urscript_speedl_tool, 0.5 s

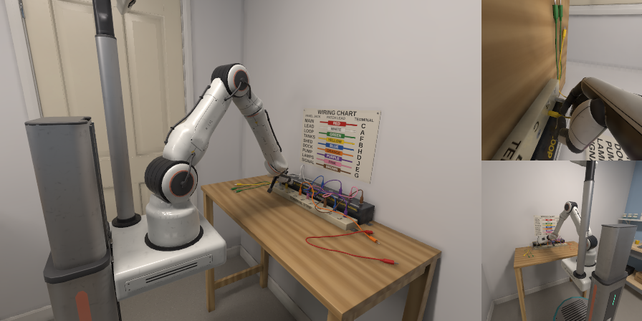R 260 409 1183, 71 55 44, -52 -1 86, 0, tips 24 52 154, 26 80 155, 9 63 97, -14 58 87, -30 56 81. Base. Camera 472, 0 24 97, 100 -1 0

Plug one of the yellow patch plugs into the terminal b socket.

speedl(in_tool([0.002, 0.000, -0.004, 0.00, 0.00, 0.00]), a=5)
rq_move(246)
set_thumb([0.001, -0.002, -0.001])
set_index([0.000, 0.001, -0.001])
set_middle([-0.001, 0.000, 0.007])
set_ring([0.000, -0.002, 0.010])
set_little([0.001, -0.003, 0.009])
set_base([0.000, 0.000, 0.000])
